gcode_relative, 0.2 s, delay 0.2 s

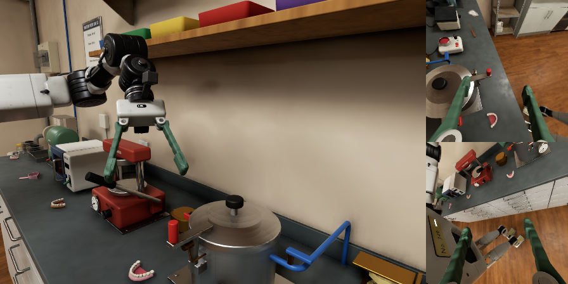R 335 -195 1275, 8 67 -74, 70 -57 -44, 124. L 690 102 1196, 23 -64 -73, -94 -34 0, 124. Camera 812 -375 1358, 0 98 -21, 100 0 1

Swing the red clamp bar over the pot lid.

M2
